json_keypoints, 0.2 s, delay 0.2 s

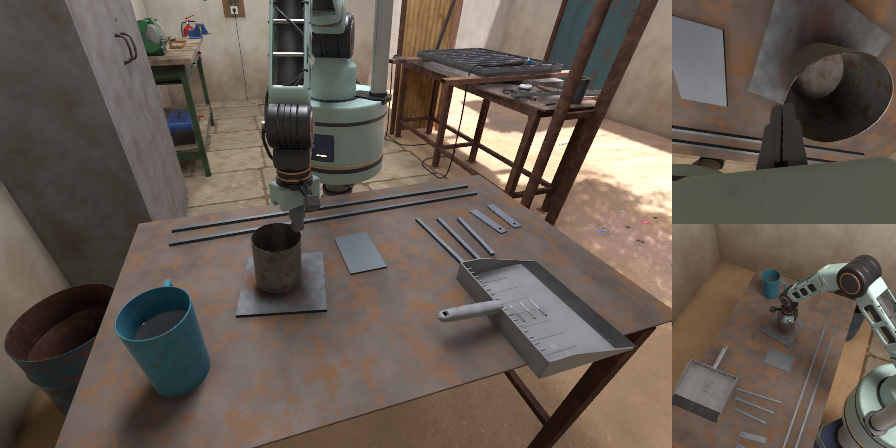R 575 224 105, 1 0 -100, 94 -34 1, 0. Camera 1020 565 519, -72 -40 -57, -49 87 0
{"arm": {"points": [574.1, 224.6, 225.4, 565.8, 227.7, 105.3, 584.6, 220.8, 105.5]}}

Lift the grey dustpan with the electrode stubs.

{"arm": {"points": [575.3, 224.6, 261.4, 548.4, 234.5, 141.1, 604.7, 213.9, 141.7]}}
